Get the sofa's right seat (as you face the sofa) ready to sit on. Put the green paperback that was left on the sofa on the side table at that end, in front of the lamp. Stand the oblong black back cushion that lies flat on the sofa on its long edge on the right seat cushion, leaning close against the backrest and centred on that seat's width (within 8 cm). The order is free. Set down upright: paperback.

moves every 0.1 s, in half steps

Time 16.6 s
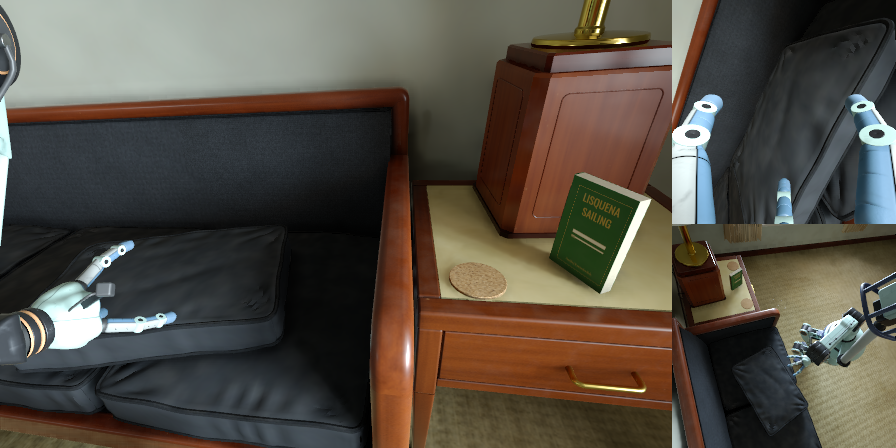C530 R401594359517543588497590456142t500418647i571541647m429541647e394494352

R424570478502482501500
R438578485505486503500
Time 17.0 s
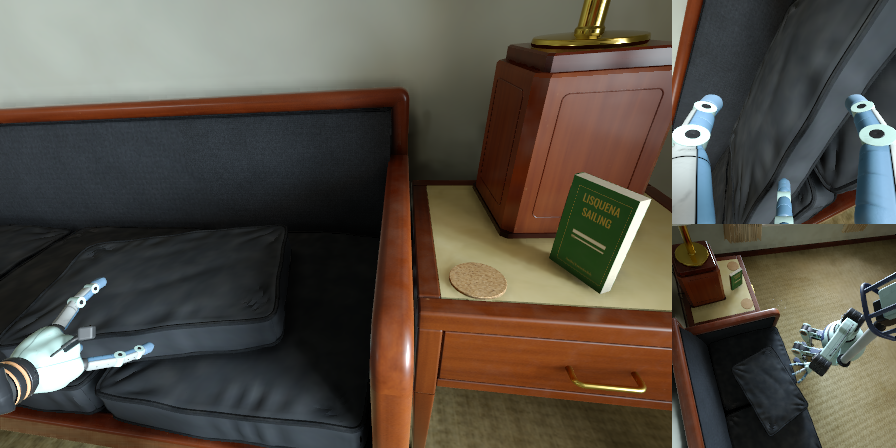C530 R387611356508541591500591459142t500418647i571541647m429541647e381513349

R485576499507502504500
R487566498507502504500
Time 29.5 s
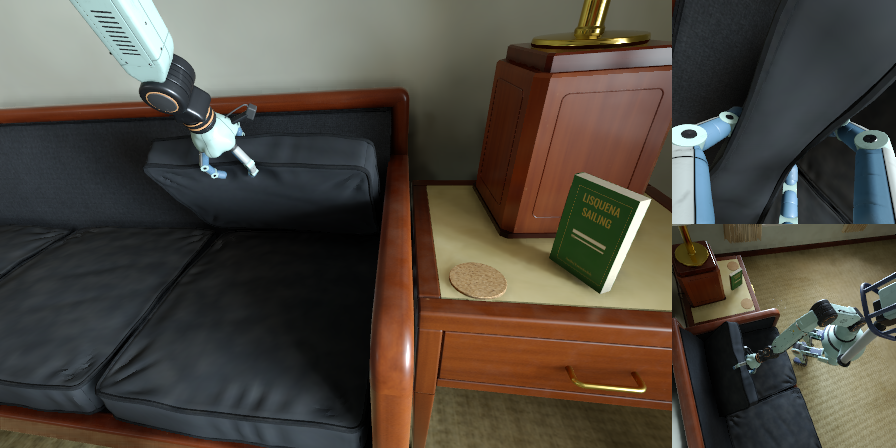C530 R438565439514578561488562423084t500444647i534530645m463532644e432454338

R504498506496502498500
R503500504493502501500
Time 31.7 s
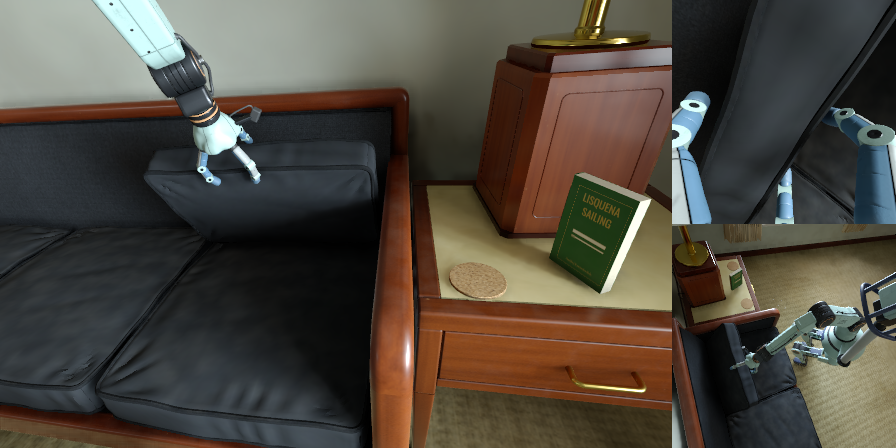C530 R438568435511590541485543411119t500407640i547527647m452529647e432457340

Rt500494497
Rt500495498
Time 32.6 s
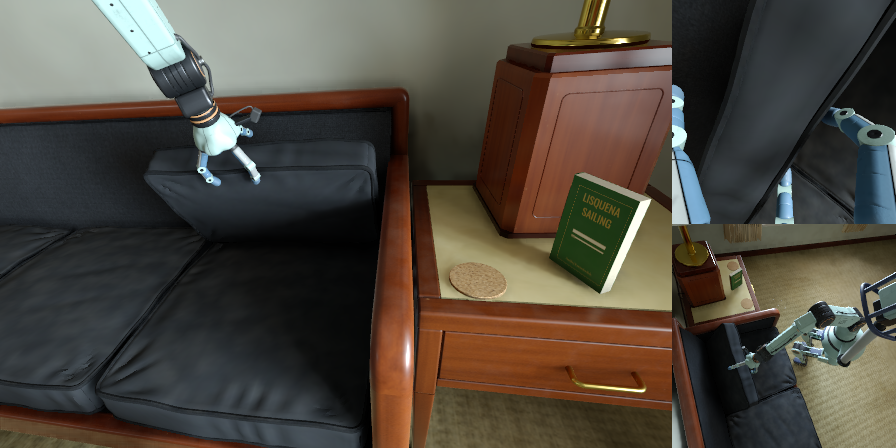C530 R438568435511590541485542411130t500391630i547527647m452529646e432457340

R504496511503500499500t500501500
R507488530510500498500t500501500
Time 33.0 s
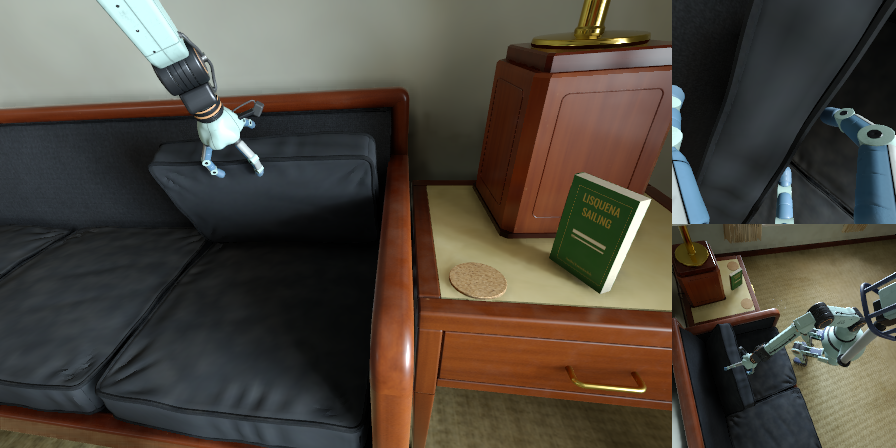C530 R440565442512587548485550415129t500392630i547527647m452529646e432458341

R512480566522502495500
R513482569522502495500
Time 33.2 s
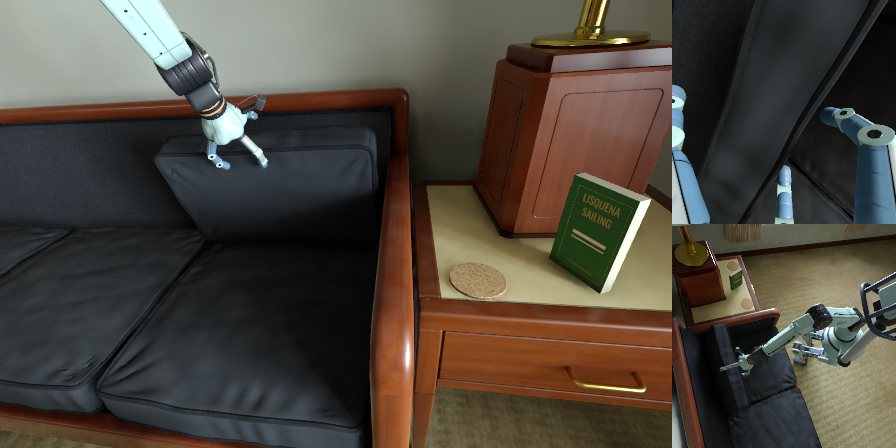C530 R441563450514582555485557419128t500393631i547527647m452528646e432461342

R514484571524502496500
R514488571524500496500t500499499
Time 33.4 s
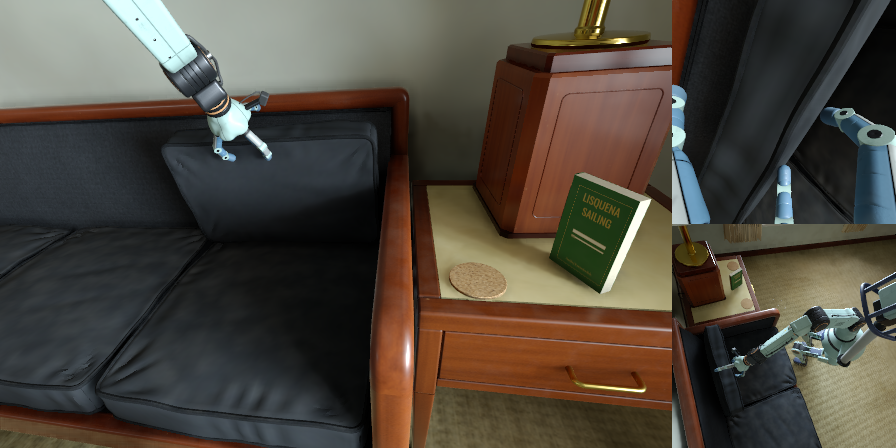C530 R442562456515578560485562423128t500393631i547527647m453527646e431464344

R515490570524500496500
R516490572524502496500
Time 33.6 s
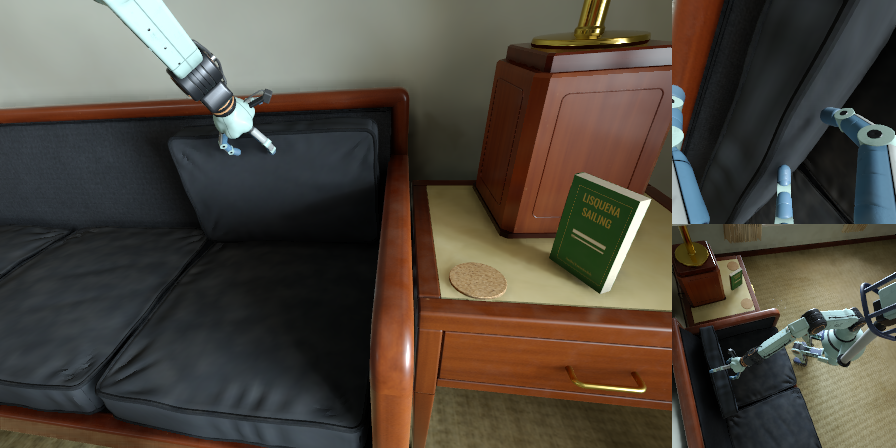C530 R443560463516573567486568428128t500392631i547527647m453527646e431469347

R516492572524502496500
R514496567524502496500t500500501
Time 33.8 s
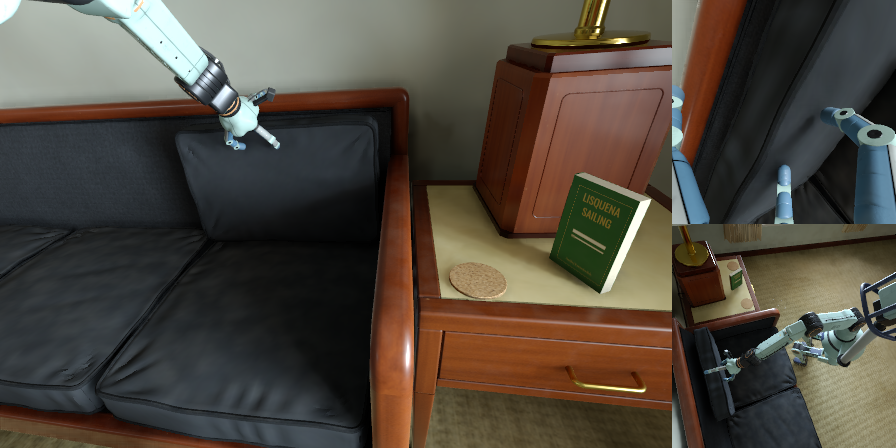C530 R445559472517565574486576436129t500392630i547527647m452527646e431475349

R513500560522502495500
R512502553520500496500t500499500
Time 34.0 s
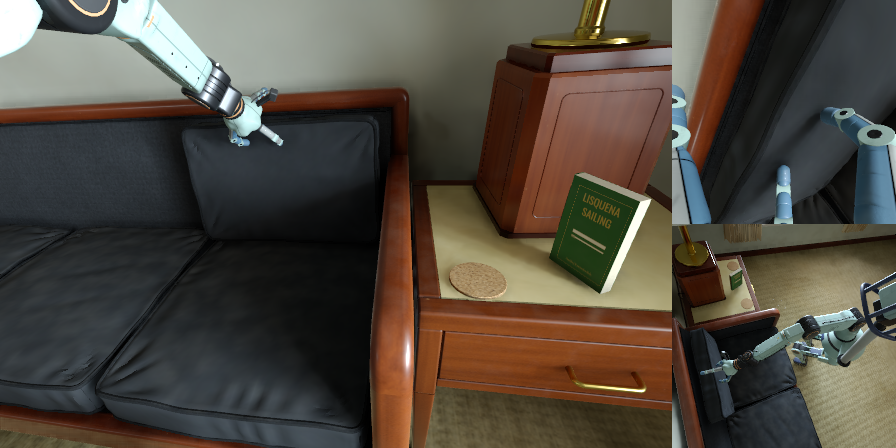C530 R446559478518559578487580442128t500391631i547527647m452526646e430481351

R511504546515500496500
R510506538512502497500
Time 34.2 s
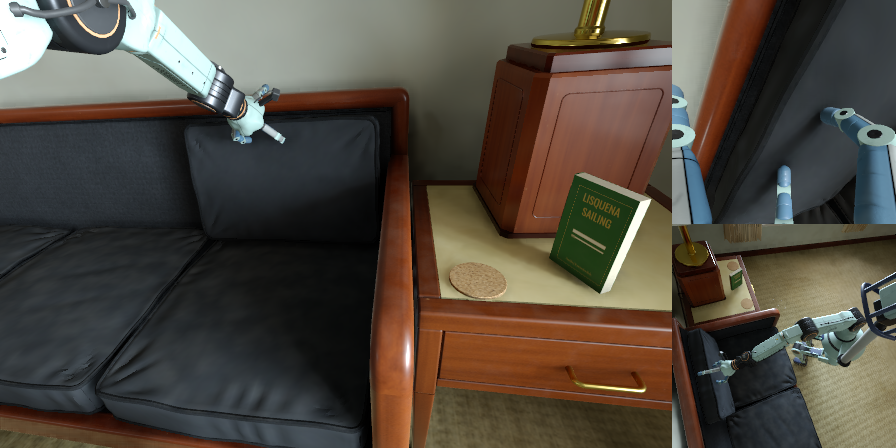C530 R446559482517556581488583446129t500391630i547527647m453528645e430486352

R507508530t500500499
R507510521505504498500
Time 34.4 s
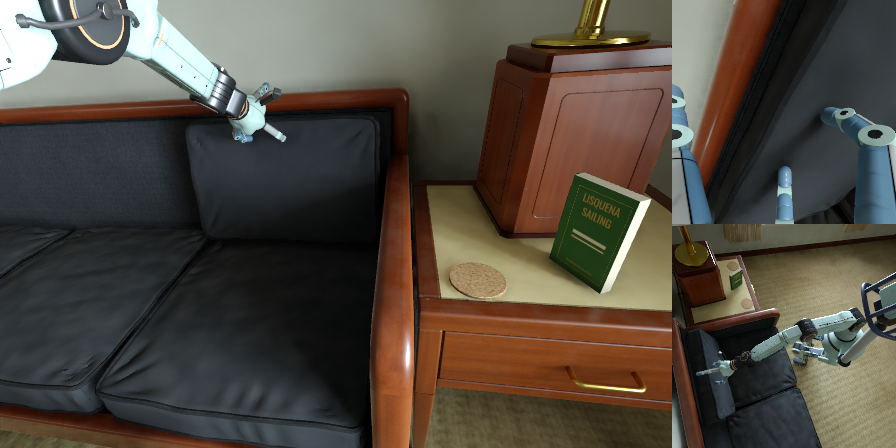C530 R447558483517554582488584447130t500391630i547528647m453529645e430489352

R506512514504504497500t500501500
R505514513t500502501
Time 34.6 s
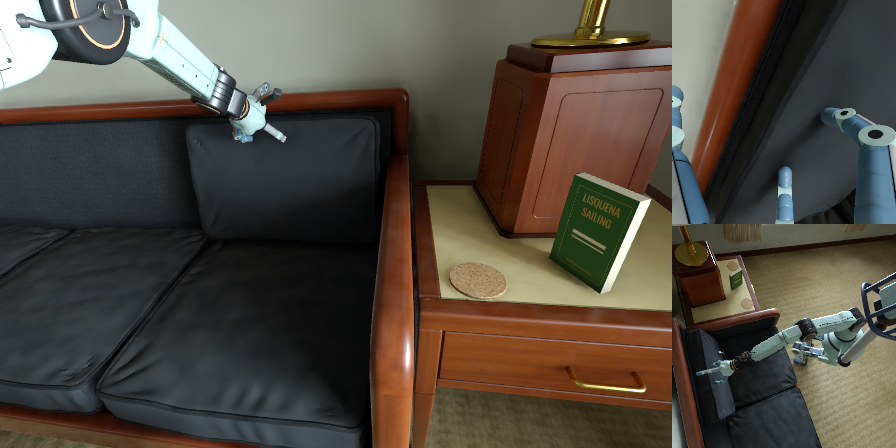C530 R447558483517554583488584448129t500391630i547528646m453529645e430489352

hold
hold
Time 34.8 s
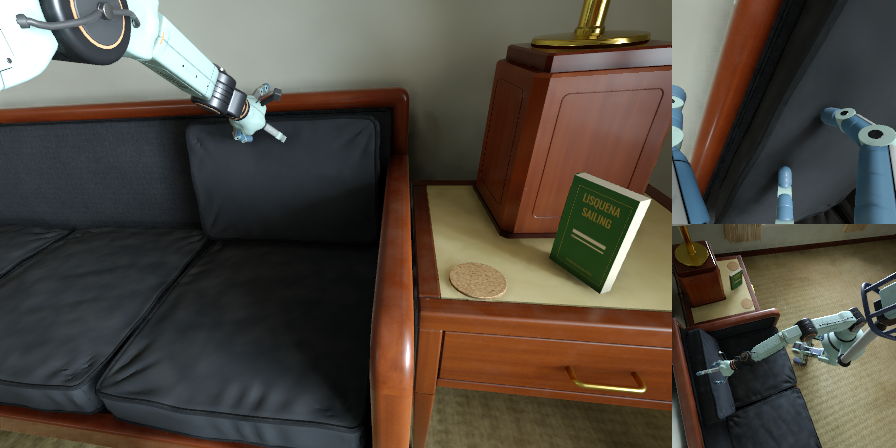C530 R447558483517554583488584448128t500393631i547528646m453529645e430489352

R502506501t500528516i525514499m475513501
R499500484500506496500t500525515i531517497m470516499
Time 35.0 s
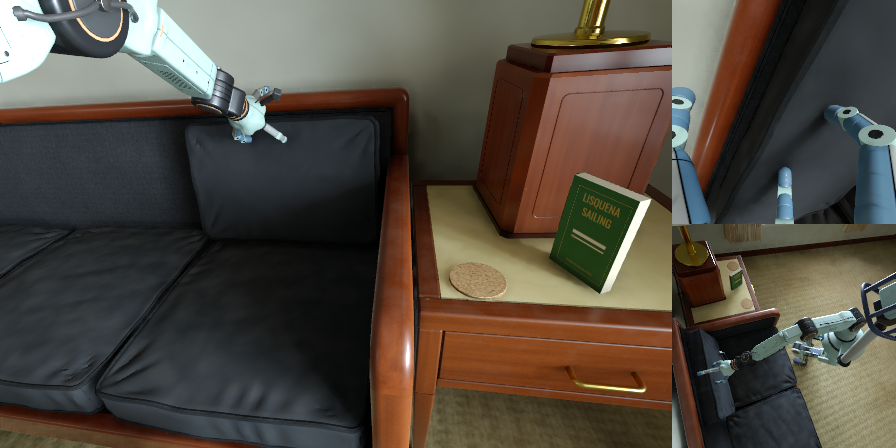C530 R447558481517554582488584447133t500406640i559534648m447532648e430487352

R494490462499506497500t500520512i530516495m469516496
R483486443498504499500i508504498m474512492
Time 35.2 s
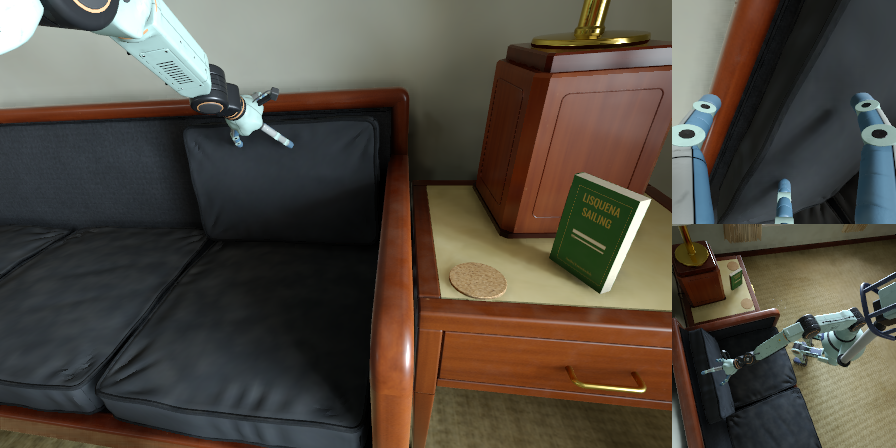C530 R446557477518555582487584447142t500417646i578544644m424544645e431481351

R483472425i497498502m495502498
R484468410498502499500i493497503m506497503
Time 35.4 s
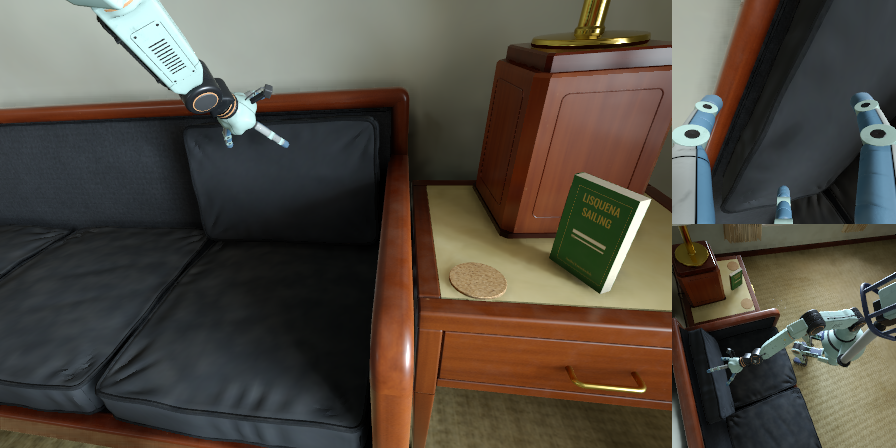C530 R444554468519555581487584447142t500418647i574542646m421545643e431471347

R482468404496502500500m509496504
R482470404i498499501
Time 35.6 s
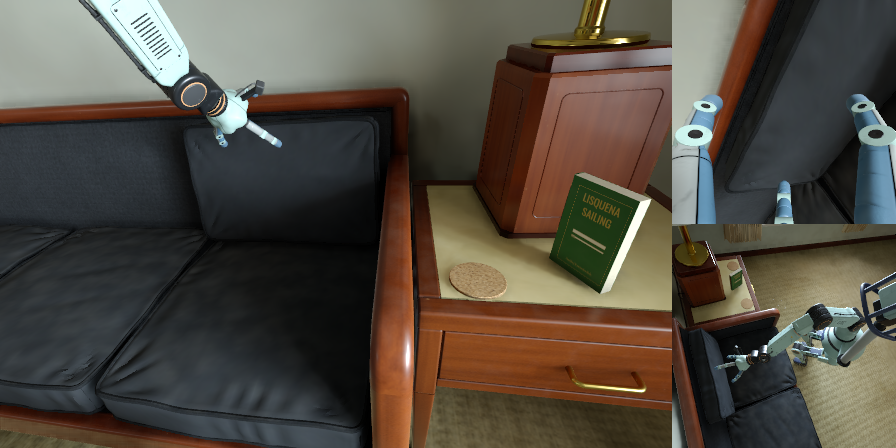C530 R442550458519556581487583446142t500418647i572542646m427542646e432460342

R483472407496502500500
R486474415
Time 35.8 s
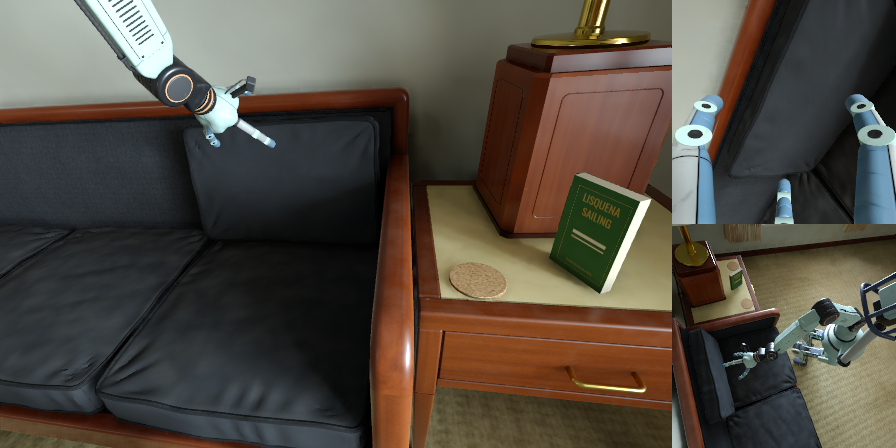C530 R441547449520557580487582445142t500418647i571541647m429541646e432452337

R486478424495502502500
R488480434
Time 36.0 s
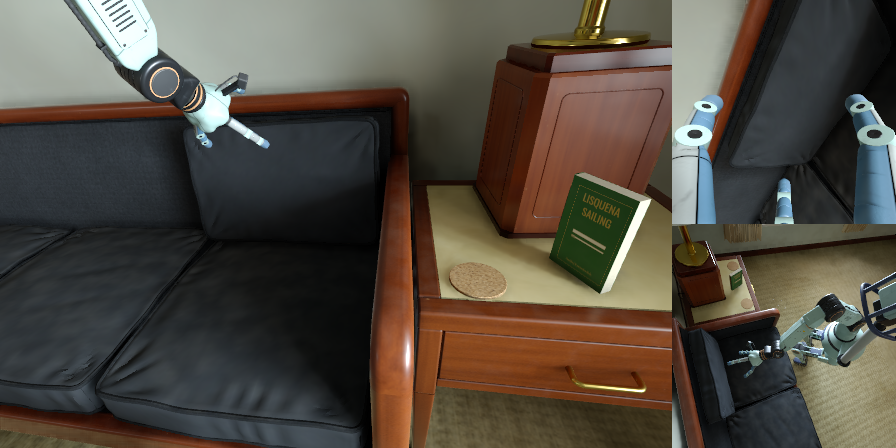C530 R439545441520558579486582444142t500418647i571541647m429541647e432446332

R491484445
R493486454
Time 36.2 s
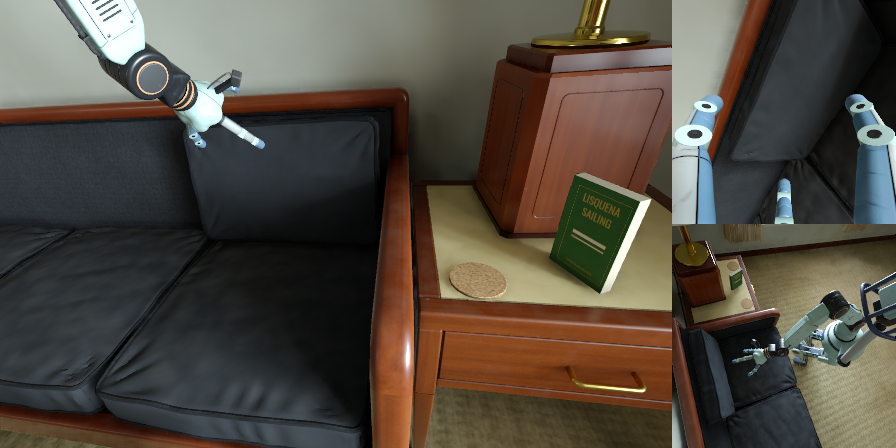C530 R439543436520558579486581444142t500418647i571541647m429541647e432442329

R495494473
R498498490
